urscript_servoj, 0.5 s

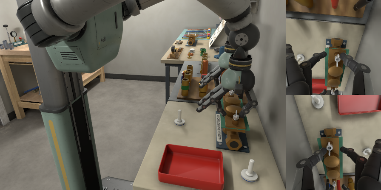R joints 113 14 -124 89 -62 23 -15, 571 -81 121, 0 0 -100, -100 0 0, 36, tips 0 -27 145, 23 103 129, 0 26 146, -23 102 129. L joints 112 19 -122 92 -66 20 -19, 568 116 121, 0 0 -100, 100 0 0, 35, tips 0 27 145, 23 -102 129, 0 -26 147, -23 -102 129. Torso joints 763. Base. Camera 483 -725 468, -28 86 -42, 96 28 -5
servoj([1.9744, 0.2358, -2.1623, 1.5534, -1.0810, 0.3957, -0.2689]) # right
rq_move(183) # right
set_thumb([0.000, -0.027, 0.145]) # right
set_index([0.023, 0.103, 0.129]) # right
set_middle([0.000, 0.026, 0.146]) # right
set_ring([-0.023, 0.102, 0.129]) # right
servoj([1.9544, 0.3360, -2.1208, 1.5994, -1.1433, 0.3439, -0.3296]) # left
rq_move(184) # left
set_thumb([0.000, 0.027, 0.145]) # left
set_index([0.023, -0.102, 0.129]) # left
set_middle([0.000, -0.026, 0.147]) # left
set_ring([-0.023, -0.102, 0.129]) # left
set_torso([0.763])
set_base([0.000, 0.000, 0.0000])

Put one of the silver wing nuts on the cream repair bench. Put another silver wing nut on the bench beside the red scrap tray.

servoj([1.9660, 0.2256, -2.1995, 1.4368, -1.1129, 0.5271, -0.3813]) # right
rq_move(209) # right
set_thumb([0.000, -0.021, 0.145]) # right
set_index([0.023, 0.102, 0.129]) # right
set_middle([0.000, 0.019, 0.146]) # right
servoj([1.9364, 0.2656, -2.1481, 1.4365, -1.1860, 0.4832, -0.4297]) # left
rq_move(213) # left
set_thumb([0.000, 0.020, 0.145]) # left
set_middle([0.000, -0.017, 0.147]) # left
set_base([0.000, 0.000, 0.0002])
